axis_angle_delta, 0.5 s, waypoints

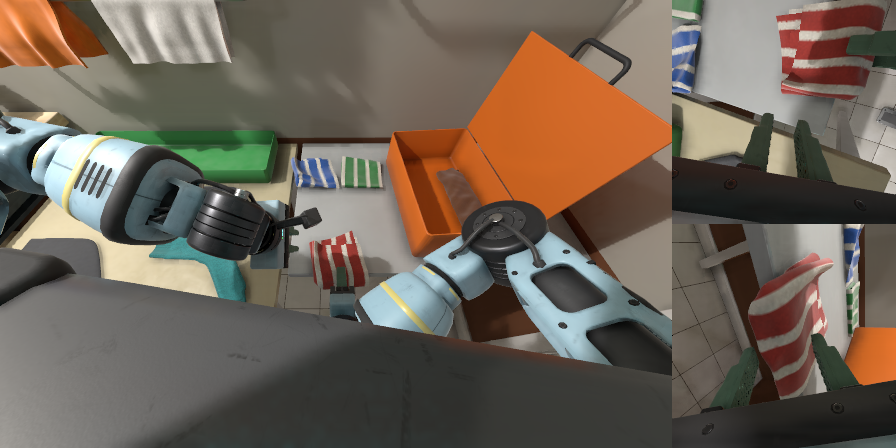R 348 26 787, 84 14 -52, 51 10 85, 56. L 389 138 888, 41 -12 -90, -91 -16 -39, 23. Base. Head 9 57. Camera 179 11 1307, 53 9 -84, 16 -99 0

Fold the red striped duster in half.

right position: 1.0 0.2 0.1; rotation: -0.97 -0.24 -0.02 0.3; gripper: 3.9
head: 0.0 -0.1
